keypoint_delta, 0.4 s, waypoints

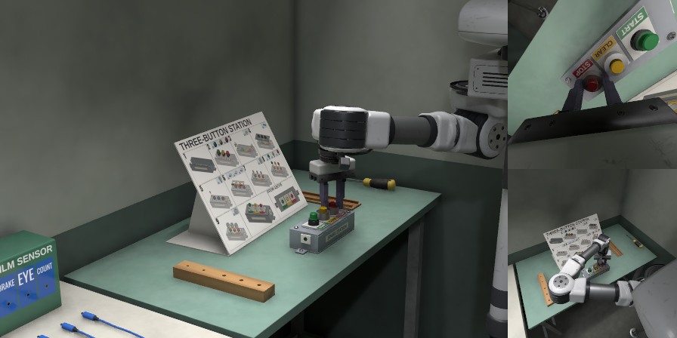R 192 600 1732, 0 100 -1, -89 0 -45, 34. Camera 675, 0 28 96, 100 1 0

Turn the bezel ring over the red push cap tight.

R500499499496501476505501525
